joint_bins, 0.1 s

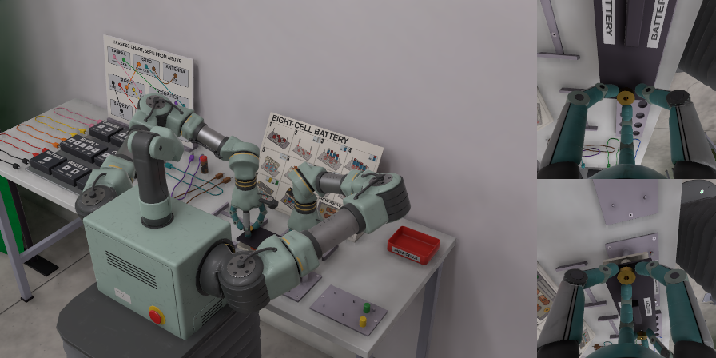R joints 104 26 -112 111 -108 85 99, 447 -96 112, 0 0 -100, -75 67 0, 30, tips 0 -22 146, 21 11 147, -20 12 146. L joints 105 27 -113 112 -107 83 -88, 446 101 112, 0 0 -100, -82 -57 0, 29, tips 0 23 146, 18 -11 146, -20 -11 146. Torso joints 343. Base. Camera -717 -860 1263, 67 51 -55, 59 -81 -3

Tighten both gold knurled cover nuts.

130 127 125 128 130 125 87 57 128 128 128 129 129 128 128 128 128 125 129 132 128 125 132 166 56 128 128 128 130 127 128 127 127 128 128 128 128 128
